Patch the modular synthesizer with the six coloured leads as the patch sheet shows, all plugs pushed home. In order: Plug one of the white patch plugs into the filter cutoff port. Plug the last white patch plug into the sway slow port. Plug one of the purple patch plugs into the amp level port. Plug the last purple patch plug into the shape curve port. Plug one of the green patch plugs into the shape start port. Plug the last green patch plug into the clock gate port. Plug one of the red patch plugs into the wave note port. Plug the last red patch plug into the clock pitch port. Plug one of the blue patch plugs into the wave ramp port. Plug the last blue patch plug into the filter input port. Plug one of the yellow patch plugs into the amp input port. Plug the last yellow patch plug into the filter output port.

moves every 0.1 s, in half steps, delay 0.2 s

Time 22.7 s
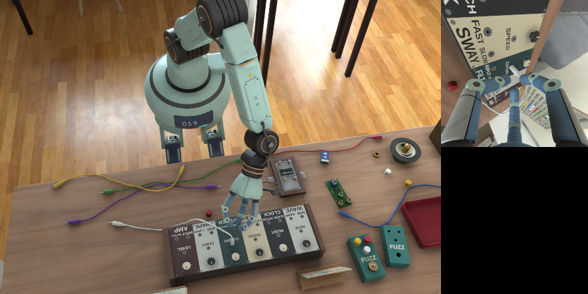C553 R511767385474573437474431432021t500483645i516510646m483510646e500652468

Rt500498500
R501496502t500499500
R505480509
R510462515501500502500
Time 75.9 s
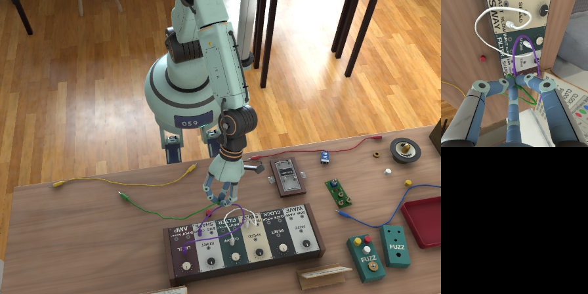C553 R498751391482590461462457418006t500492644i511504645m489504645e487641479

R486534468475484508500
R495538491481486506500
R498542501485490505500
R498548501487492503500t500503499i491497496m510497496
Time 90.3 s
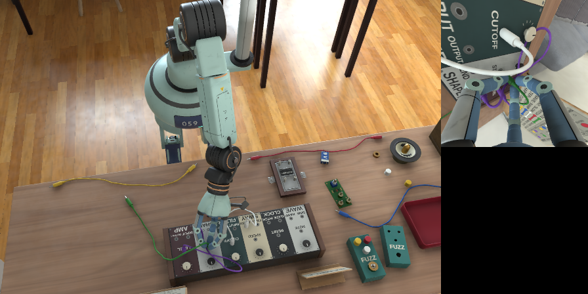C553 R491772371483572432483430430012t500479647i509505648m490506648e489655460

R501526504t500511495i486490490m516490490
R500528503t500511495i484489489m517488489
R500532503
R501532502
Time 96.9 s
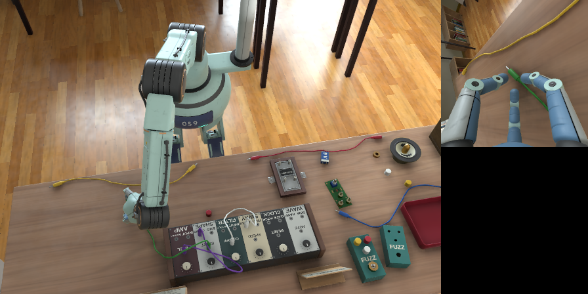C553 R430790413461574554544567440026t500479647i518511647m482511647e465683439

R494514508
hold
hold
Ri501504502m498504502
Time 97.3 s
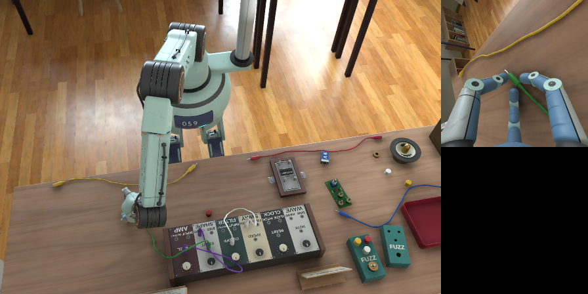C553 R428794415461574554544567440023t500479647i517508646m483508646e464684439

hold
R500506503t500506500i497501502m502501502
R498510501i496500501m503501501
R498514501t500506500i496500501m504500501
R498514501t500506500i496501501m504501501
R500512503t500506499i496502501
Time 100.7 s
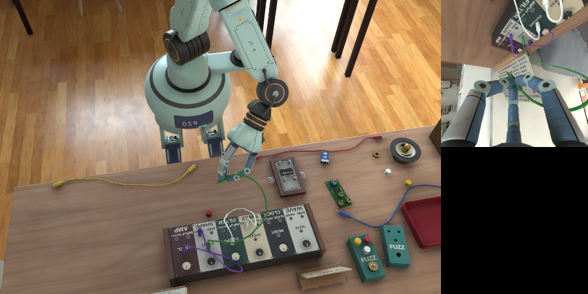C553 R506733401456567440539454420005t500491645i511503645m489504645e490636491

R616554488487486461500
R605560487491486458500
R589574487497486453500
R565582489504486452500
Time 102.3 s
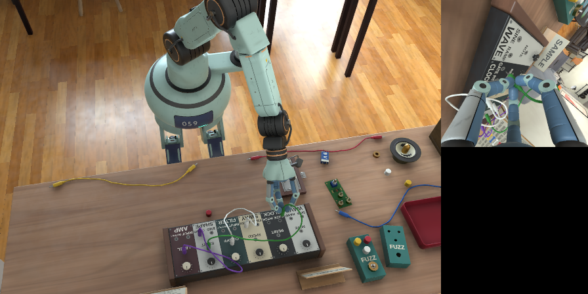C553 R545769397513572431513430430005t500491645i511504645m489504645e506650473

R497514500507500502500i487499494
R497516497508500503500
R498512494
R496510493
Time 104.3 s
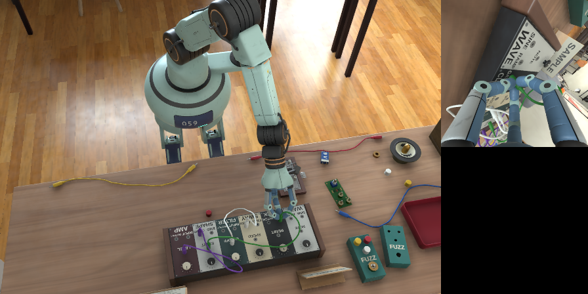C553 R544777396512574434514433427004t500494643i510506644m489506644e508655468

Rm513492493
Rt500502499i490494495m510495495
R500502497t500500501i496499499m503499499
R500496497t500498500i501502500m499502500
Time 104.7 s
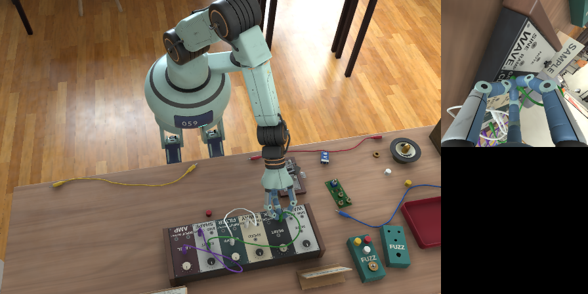C553 R544778396512574434514433427002t500496642i510505644m489505644e509656468

R502496496t500496500i502503500m497503500
R500496497t500494500i504504500m496504500
R500492503t500489502i507506501m493506501
R498488510t500489503i507506502m493505502
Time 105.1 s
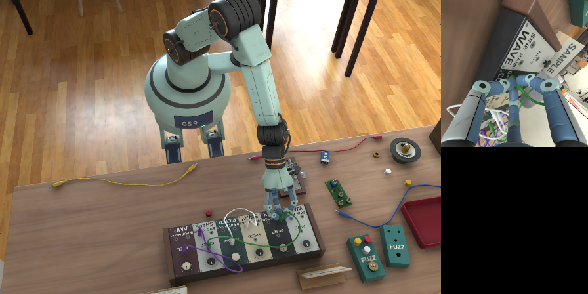C553 R544777396511575435514434427007t500493642i512506644m487506644e508655469

R497478521t500492503i503502502m498502502
R495468531t500495502
R495458534
R493458532
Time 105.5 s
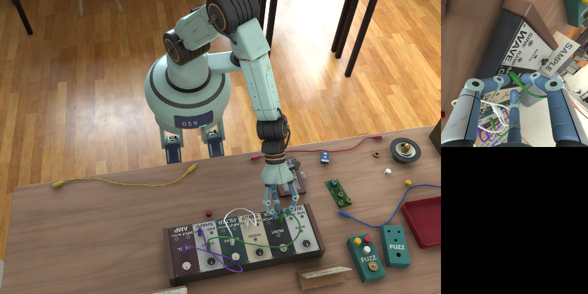C553 R544773399511575435514434427026t500481646i519511647m481511646e507652471

R496474520
R500492506
hold
hold
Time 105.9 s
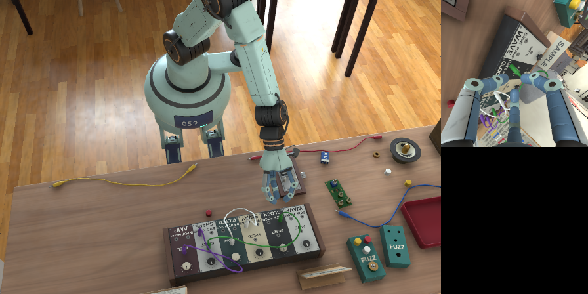C553 R543766404512575435514434427025t500480646i518511647m482511647e503646478

R498482507
R498464513
R498462513506506500500
R498470510513516502500
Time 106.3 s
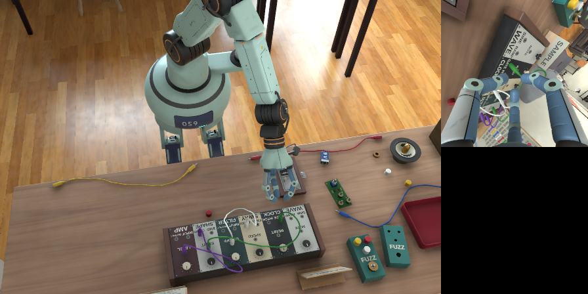C553 R543763405511575435515434427025t500480646i518511647m482511647e502645479

R501474507518522503500
R501476507523528502500
R500480513528534499500
R500482518536538499500
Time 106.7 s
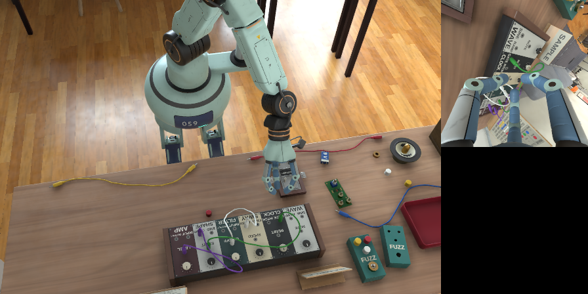C553 R542757407503581442506441419025t500480646i518511647m482511647e500641484

R504486520539540496500
R508488522539542493500
R512488524538544489500
R517488523535544486500
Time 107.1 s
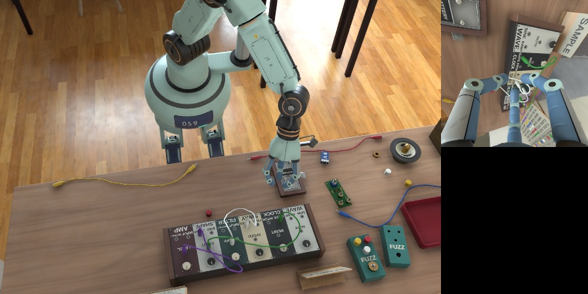C553 R542753412491593465479464409025t500480646i518511647m482511647e500642484

R521490524535544483500
R522490526534542481500
R526492528531542478500
R529492528529544475500
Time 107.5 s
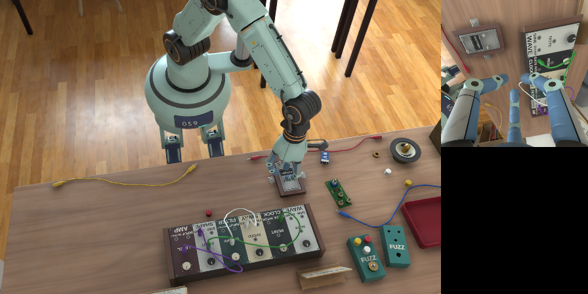C553 R546751418496600494448492415025t500480646i518511647m482511647e501644480

R532494531528542474500
R536494533528542471500
R540496534524542469500
R541496536520544467500
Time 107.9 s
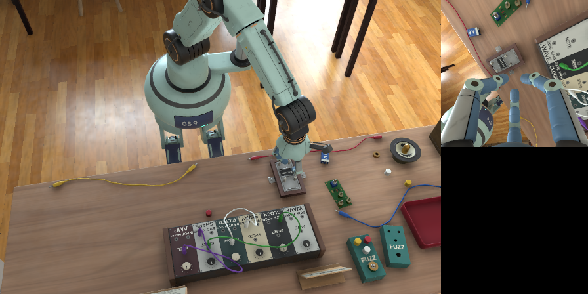C553 R554749425516598514425521438025t500480646i518511647m482511647e500645478

R544498539517544464500
R545498540514542464500
R545500538511538467500
R541500533508534472500
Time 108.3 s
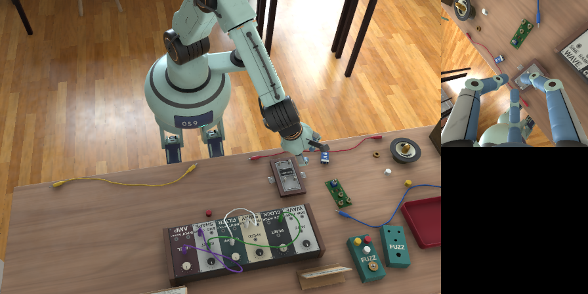C553 R564748433545588517418548468025t500480646i518511647m482511647e496643480

R532502528505526478500
R523502520503520482500
R512502511
hold
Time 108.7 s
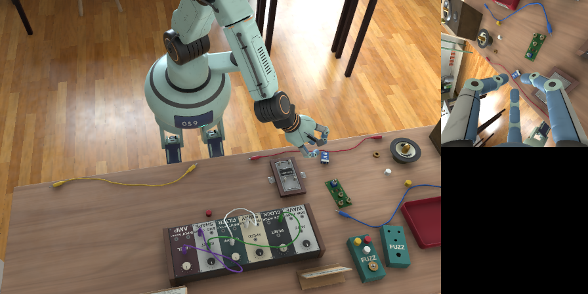C553 R573748440564576508425565490025t500480646i518511647m482511647e495640483

hold
hold
B499502500
B495506500
B490513500
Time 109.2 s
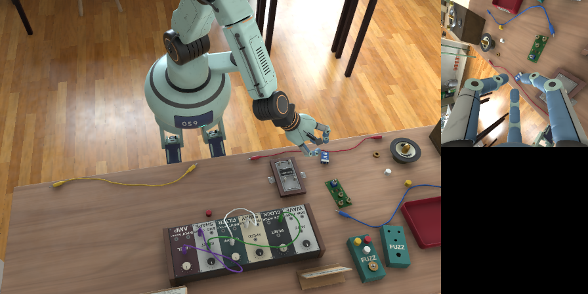C553 R574748440566574507426567492025t500480646i518511647m482511647e495640484

B485519500
B481525500
R501500502500502500500 B477529500
B475532500
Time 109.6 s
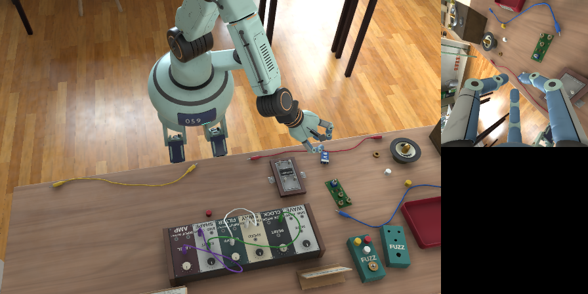C553 R578748445566574507426567492025t500480646i518511647m482511647e499640489

B474534500
R501500502 B474535500
B474533500
B476530501
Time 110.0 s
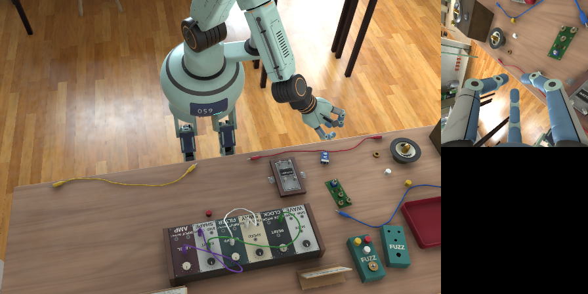C553 R590748458567574507426567492025t500480646i518511647m482511647e511640502

B480526501
B483522500
B487516500
B493509500
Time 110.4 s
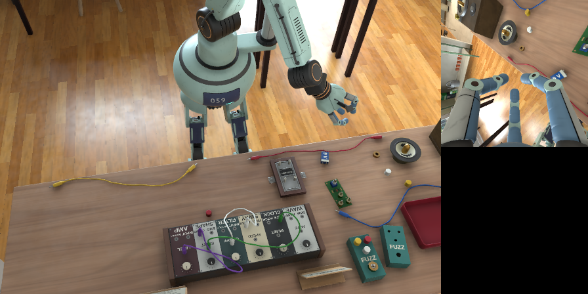C553 R602748471566574507426567492025t500480646i518511647m482511647e522640514

hold
hold
hold
hold
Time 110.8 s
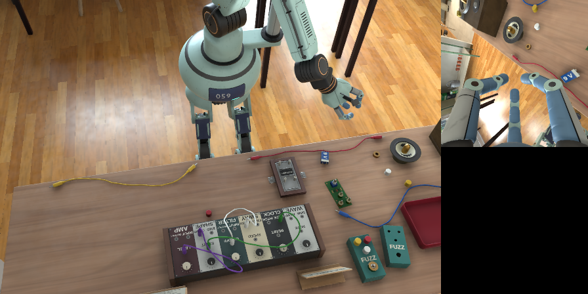C553 R606748475566574507426567492025t500480646i518511647m482511647e526640519

hold
hold
hold
R522492505
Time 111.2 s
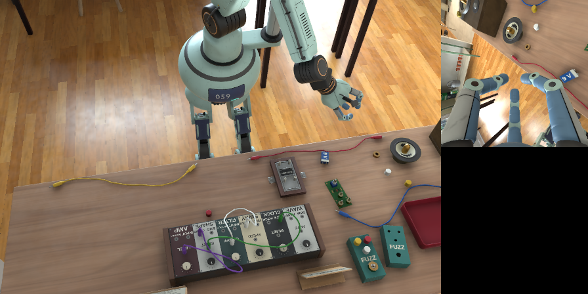C553 R605748475566574507426567492025t500480646i518511647m482511647e526640519

R547486512
R570490517
R582504519
R579542519
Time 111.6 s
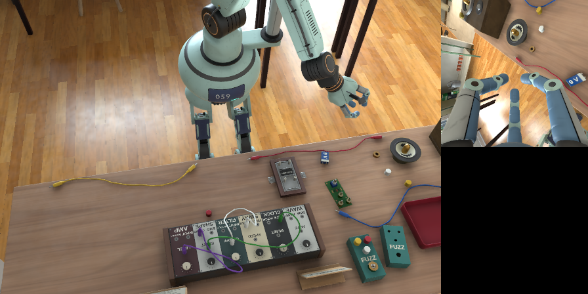C553 R612746477566574507426567492025t500480646i518511647m482511647e528640519

R565584515
R550612510
R535618507
R526606506
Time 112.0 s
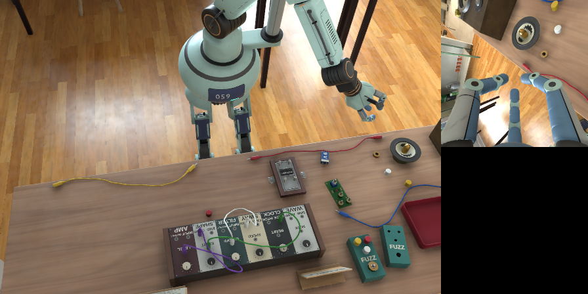C553 R628759480566575507426567492025t500480646i518511647m482511647e539647515

R520594504
R514576501
R508552501
R503528500
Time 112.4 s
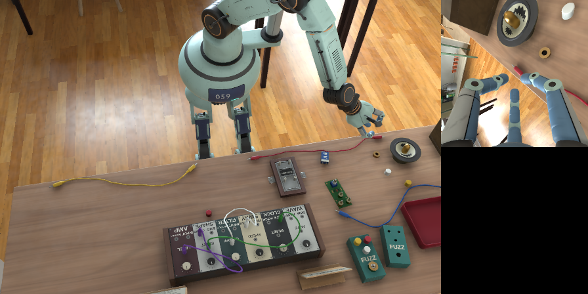C553 R634781481566574507426567492025t500480646i518511647m482511647e552661506

hold
hold
hold
hold
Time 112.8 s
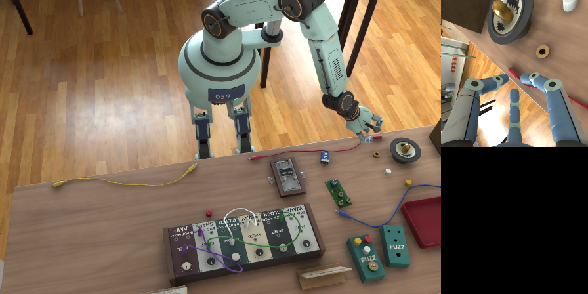C553 R635786481567574507426567492025t500480646i518511647m482511647e556666504

R520516504499492508500
R538530507499486517500
R535532504498490513500
R523528502
R513520502
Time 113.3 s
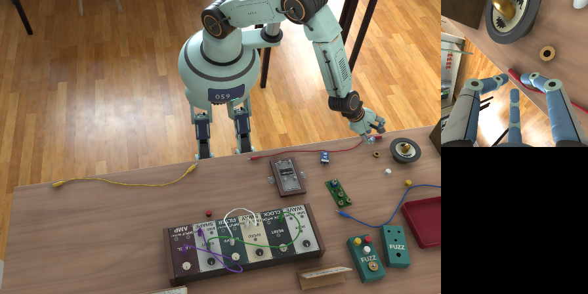C553 R639789482562578510423562488025t500480646i518511647m482511647e559669504

R508514503
hold
Ri501502501m498502501
hold
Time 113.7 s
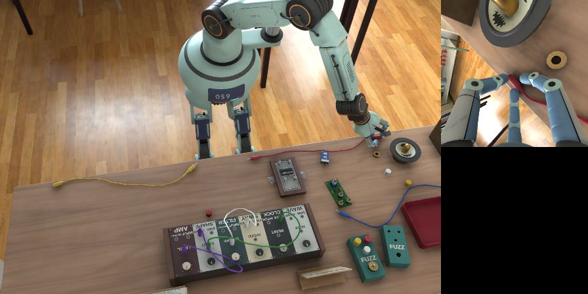C553 R642794482560579510422561486023t500480646i517509646m483509646e563673504

Ri502504501
R503506500t500504500i497501501m502500501
R503510500i497500501
R503514500t500504500i497500501m503500501
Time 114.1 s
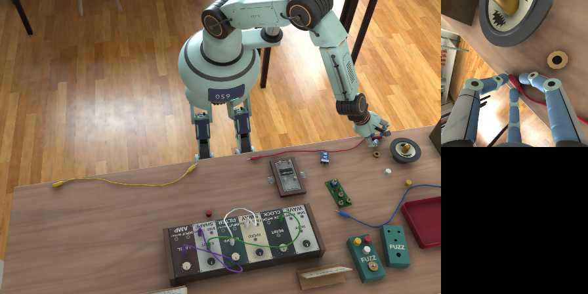C553 R642794483560579510422561486022t500480646i517508646m483508645e563673504

R500514500t500504500i497500501m503501501
R500514500t500504501i497502502m503502502
R501514502t500501500i500504502m499504502
R503514500t500504497i496502499m504502499
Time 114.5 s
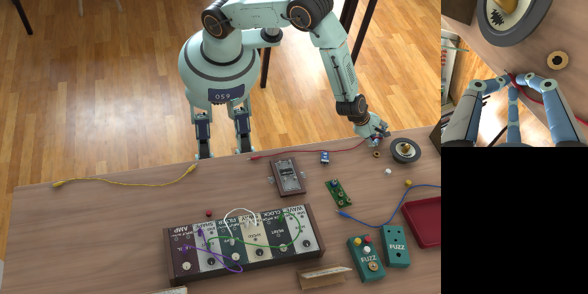C553 R642795482560579510422561486012t500484646i513503645m487504645e563674503

Rt500506496i495502498m505502498
Rt500506497
R501514502i496502499
hold
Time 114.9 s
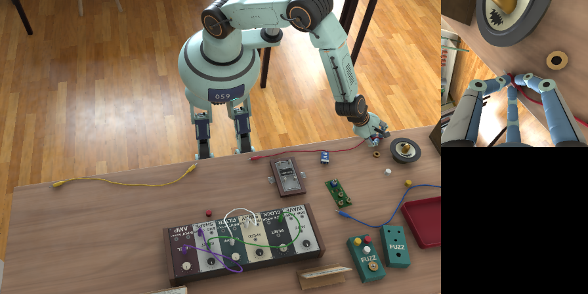C553 R642795482560579510422561486010t500484646i512502644m488502644e563675503

hold
R501490502501498504500
R501468502500496506500
R499448498498494507500i495500498m505500498
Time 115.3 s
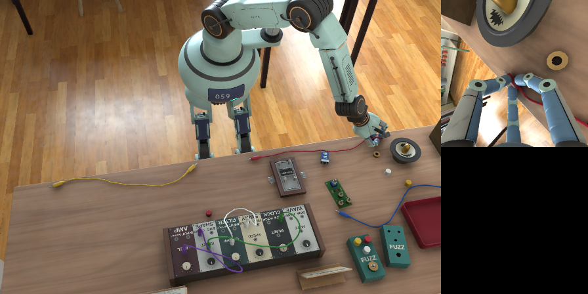C553 R642795482561579510422562486010t500484646i512503644m488503644e563675503

R492442499498492510500t500502499i493499497m506499497
R486440496496490511500t500502499i492498496m507498497
R479436494496488511500t500503499i491497496m508497496
R474418494496486511500t500503498i490497495m509497495
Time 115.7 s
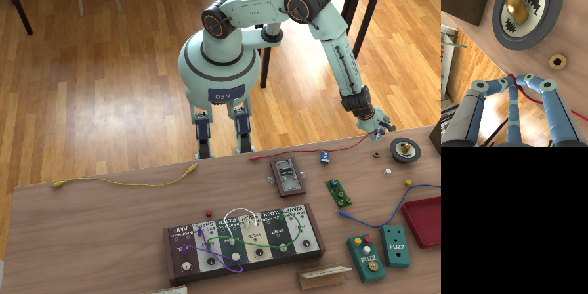C553 R642786482556582512420557482008t500490644i512505645m488505645e560668506

R468402493496486514500t500503498i489496495m510496495
R461394491496484517500t500503498i489496494m511496494
R454390489494480518500
R446392489493478519500m511498495
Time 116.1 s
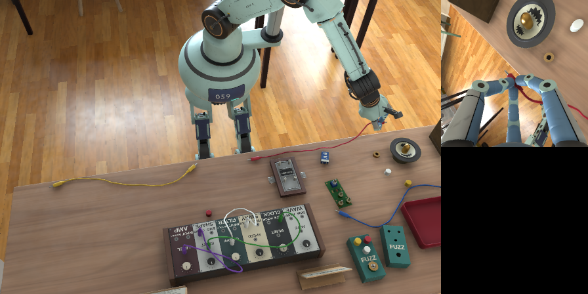C553 R636769481547587514417549473006t500492643i511504645m488504644e553658511

R437390485491476521500t500502499
R429396485491476521500
R423400484490476519500
R418402484487476519500
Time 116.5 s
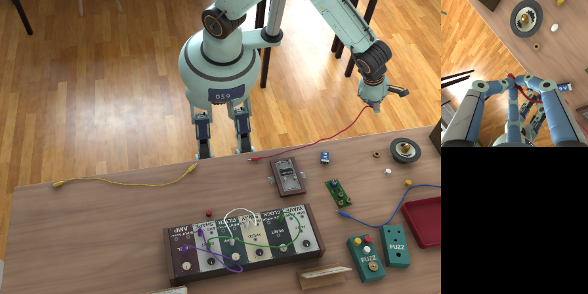C553 R623745479532593515417536458005t500492643i511504645m489504644e542647517

R412408483487476519500
R405414481487476519500i488497494
R402420481487476519500m511498495
R399422481487476519500
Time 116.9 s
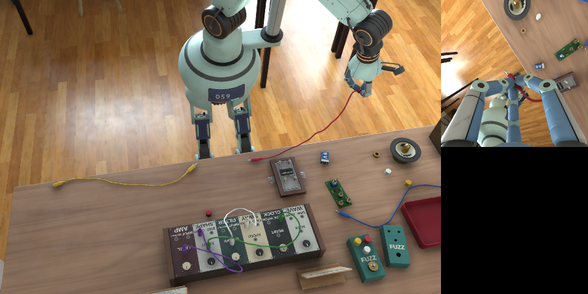C553 R605724475517598510422520441005t500492643i511504645m489504644e532639524

R398424482486476517500m512498495
R398428482485476516500
R395432482485476516500
R392434479483476517500t500502500m512498494
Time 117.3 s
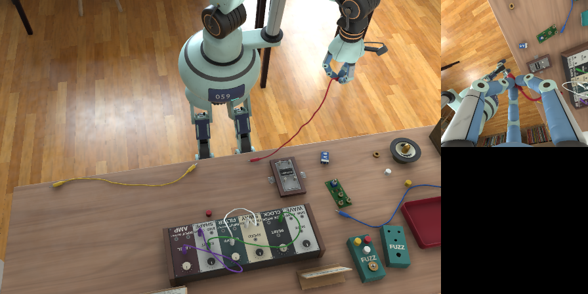C553 R583707471503600501431503428005t500492643i511504645m489504644e520634532

R392434479482476516500
R394436475482476513500
R393436470482474513500
R396434468481476511500t500501499i487498493
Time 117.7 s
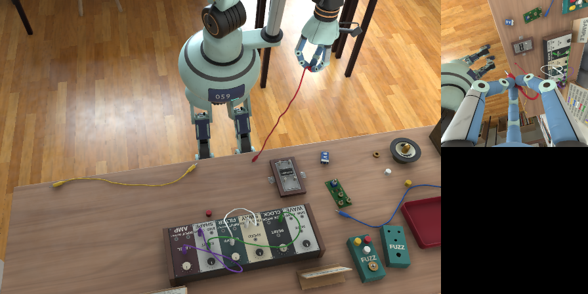C553 R559692466493599487445486418005t500492643i511504645m489504645e509630542

R396434465481476511500
R404436464484480509500
R412438465485484507500
R427448470488486508500
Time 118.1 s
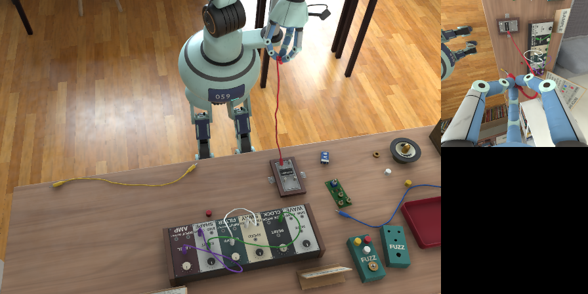C553 R535677459489595472462470413005t500492643i511504645m489504645e503628552

R442460476490486506500m512499494
R451464476488486505500
R452464475488488505500
R458466475491492502500
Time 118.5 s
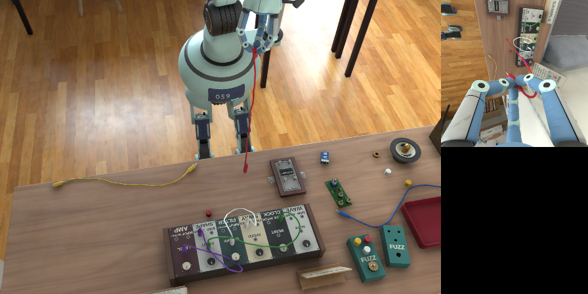C553 R519666452489592462472461412005t500492643i511504645m489504645e503628557

R465472477496496501500
R480484486498498501500
Rm513498494
hold
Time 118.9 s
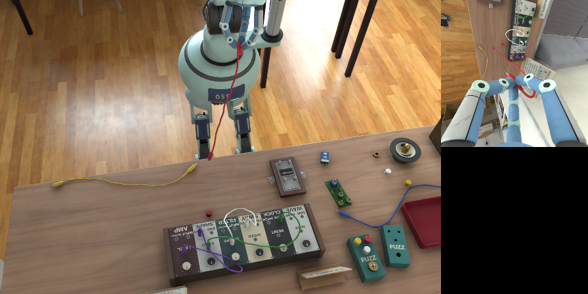C553 R510658447490589456479455413005t500492643i511504645m489504644e505628557

hold
hold
hold
R498524501
